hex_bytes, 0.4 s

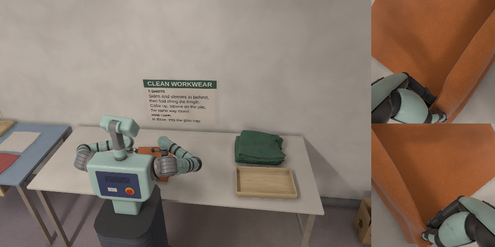R -230 1362 1509, 7 72 -69, -7 69 72, 0, tips 15 38 104, 19 44 106, 4 38 105. L -470 1364 1526, -17 73 -67, -18 -69 -70, 0, tips 13 -31 105, 18 -43 106, 3 -41 106. Base. Camera 1449, -3 55 83, 100 6 0

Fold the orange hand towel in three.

7AB9CF74395A886883FFF8008008008008008008008008007AC62F73F696896784FFF800800800800800800800800800800800800
